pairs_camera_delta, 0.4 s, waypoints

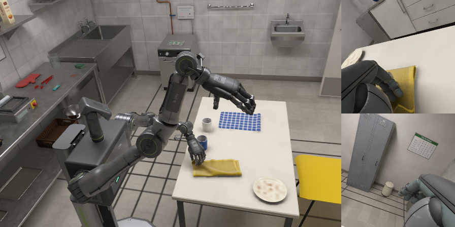R 231 -27 1059, 34 71 62, 88 0 -48, 114, tips 18 -13 147, 25 124 148, 5 125 149, -15 125 145, -33 123 122. L 168 331 1993, 9 82 57, -51 -46 73, 36, tips 18 -29 148, 25 -83 149, 5 -83 149, -15 -83 145, -33 -85 130. Camera 1459, -9 -82 -57

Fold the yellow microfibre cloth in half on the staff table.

R: position x=+0 y=+0 z=+0 | L: position x=+56 y=-29 z=-41 rotation rx=+0.3 ry=+3.4 rz=+2.4 grip=+1 thumb thumb_x=+0 thumb_y=+1 thumb_z=+0 index index_x=+0 index_y=+0 index_z=+0 middle middle_x=+0 middle_y=-1 middle_z=+0 ring ring_x=+0 ring_y=+0 ring_z=+0 little little_x=+0 little_y=+0 little_z=+0
